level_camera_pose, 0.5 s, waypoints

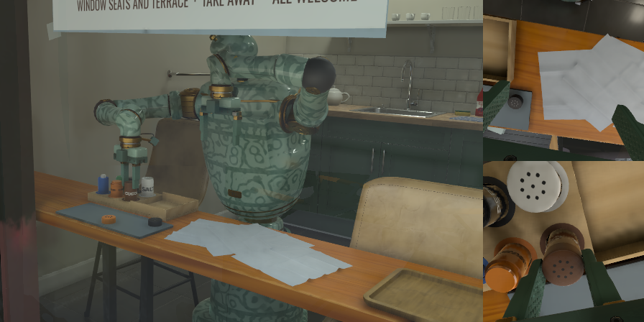R -342 395 1611, 0 100 0, 79 0 -62, 39. L -55 220 1477, 0 100 0, 79 0 -61, 110. Base. Camera 474, 1 19 98, 100 -4 0
R414599653500600500579500438039 L486555619500600500579500439110 B500500500

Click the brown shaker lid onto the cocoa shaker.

R414598653500600501579500438029
